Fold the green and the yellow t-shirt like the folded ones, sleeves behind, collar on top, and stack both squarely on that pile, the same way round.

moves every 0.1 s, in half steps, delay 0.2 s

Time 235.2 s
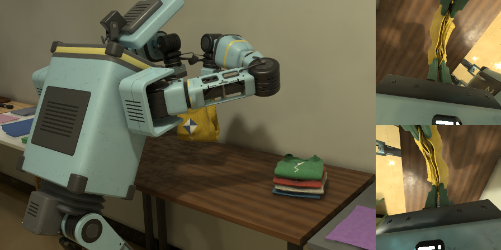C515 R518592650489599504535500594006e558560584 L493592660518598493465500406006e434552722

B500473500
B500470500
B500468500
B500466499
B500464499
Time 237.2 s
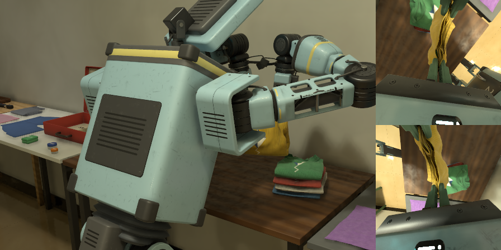C515 R575592599489599504535500593006e614560534 L550592609517598493464500407006e491552672

B500476500
B500479500
B500481500
B500484499
B500487499
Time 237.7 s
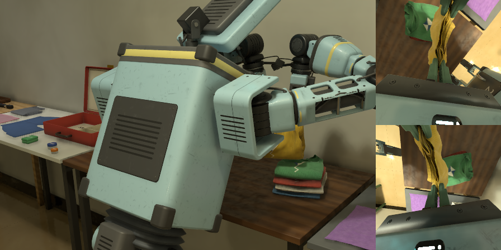C515 R585592591489599504535500594006e625560524 L560592600517598493464500407006e501552663

B500491500
B500494500
hold
hold
hold
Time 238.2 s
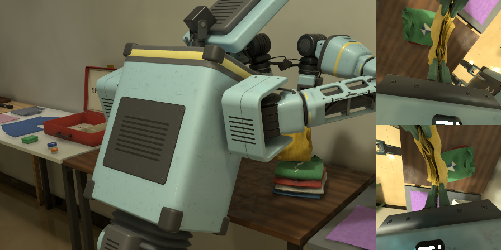C515 R590592587489599504536500593006e629560520 L564592597517598493464500407006e506552659

hold
hold
hold
hold
hold
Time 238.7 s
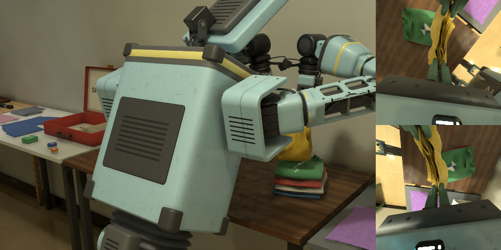C515 R589592587489599504536500593006e629560520 L564592597517598493464500407006e506552659

hold
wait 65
R511508491 L511508491
R523516484 L522516482
R526520481 L526522481
R523520486 L523522484
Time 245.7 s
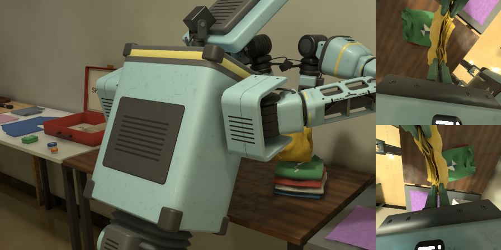C515 R591593586489599504536500593006e629561519 L565593596517598493464500407006e507552658

R519520490 L519520490
R518522494 L515520492500498498500
R514522499 L514520497
R510520501 L510520499
R509520505496498502500 L509520505496500500500
